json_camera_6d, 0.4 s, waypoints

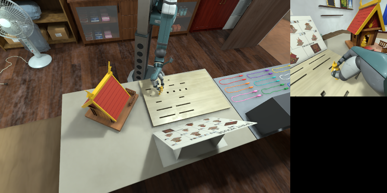R 103 -57 886, 39 86 33, -77 50 -40, 9, tips 15 29 124, 15 62 125, 6 44 69. Base. Camera 1588, 8 -54 -84
{"arm": {"position": [0.103, -0.057, 0.886], "rotation": [0.505, 0.095, -0.858, -0.769, 0.501, -0.397], "gripper": 0.009, "thumb": [0.015, 0.029, 0.124], "index": [0.015, 0.062, 0.125], "middle": [0.006, 0.044, 0.069]}, "base": [0.000, 0.000, 0.000]}

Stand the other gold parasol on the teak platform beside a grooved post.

{"arm": {"position": [0.105, -0.067, 0.869], "rotation": [0.505, 0.095, -0.858, -0.769, 0.502, -0.397], "gripper": 0.000, "thumb": [0.016, 0.043, 0.120], "index": [0.018, 0.049, 0.121], "middle": [0.006, 0.044, 0.065]}, "base": [0.000, 0.000, 0.000]}
